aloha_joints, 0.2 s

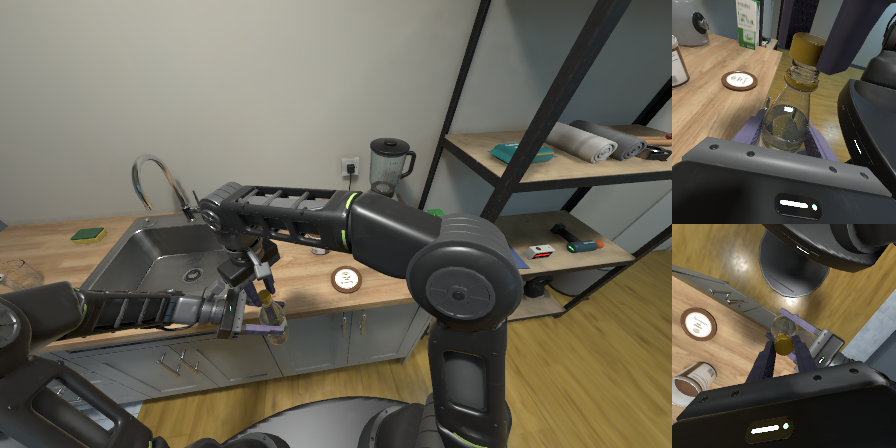R joints -47 29 6 90 -15 78 -167, 370 120 216, 0 0 -100, -70 71 0, 31. L joints 12 15 -12 131 47 65 -146, 370 103 97, 1 -89 -46, -100 -1 0, 61. Torso joints 591. Camera 56 -10 698, 74 -11 -66, -14 -99 0
[0.205, 0.255, -0.210, 2.280, 0.821, 1.134, -2.546, 0.55, -0.818, 0.505, 0.101, 1.562, -0.267, 1.367, -2.916, 0.28, 0.591]

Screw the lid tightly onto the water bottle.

[0.205, 0.253, -0.210, 2.279, 0.820, 1.135, -2.544, 0.46, -0.817, 0.506, 0.101, 1.566, -0.267, 1.361, -2.915, 0.00, 0.591]
